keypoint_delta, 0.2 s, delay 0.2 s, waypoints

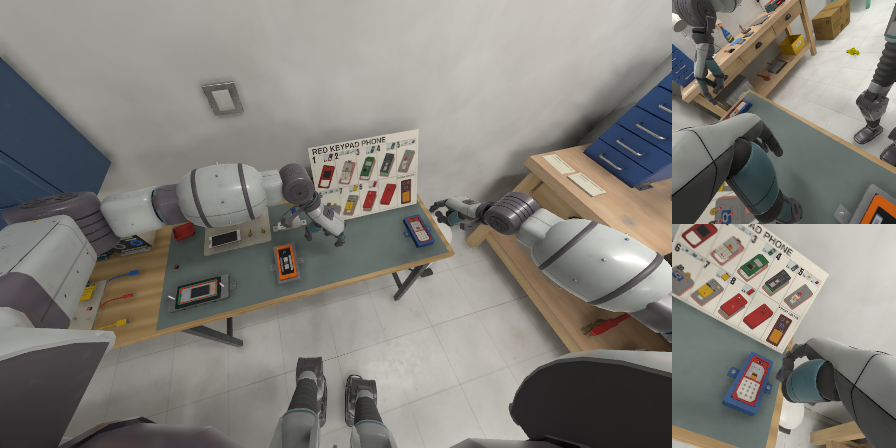R 388 663 438, 0 100 -1, -15 1 99, 0, tips 44 96 117, 40 136 149, 7 50 80. L -42 662 380, -21 98 3, -97 -21 12, 51, tips 21 -9 153, 21 -107 154, 9 -54 93. Base. Head 2 56. Camera 758, 0 83 56, 100 0 0

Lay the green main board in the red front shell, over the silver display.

R498500499502500497501500506t500500500i500500500m500500500 L499500500505501499496499501t501500500i500500500m500500500 B492525508 E499500
